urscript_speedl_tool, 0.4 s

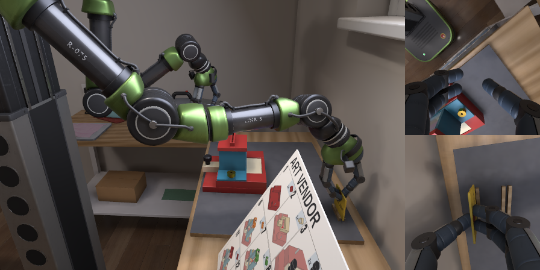R 324 429 615, 12 99 -1, -99 12 12, 0, tips 0 -7 144, 12 7 146, -12 7 146. L 1 331 1044, 0 100 -1, 79 1 62, 26, tips 0 22 146, 12 -21 147, -12 -21 147. Base. Camera 506, -2 39 92, 100 5 0

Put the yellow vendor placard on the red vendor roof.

speedl(in_tool([-0.086, 0.116, -0.147, -0.09, 0.00, 0.00]), a=5) # right
rq_move(255) # right
set_thumb([0.000, 0.000, 0.000]) # right
set_index([0.000, 0.000, 0.000]) # right
set_middle([0.000, 0.000, 0.000]) # right
speedl(in_tool([0.000, 0.000, 0.000, 0.00, 0.00, 0.00]), a=5) # left
rq_move(203) # left
set_thumb([0.000, 0.000, 0.000]) # left
set_index([0.000, 0.000, 0.000]) # left
set_middle([0.000, 0.000, 0.000]) # left
set_base([0.000, 0.000, 0.000])
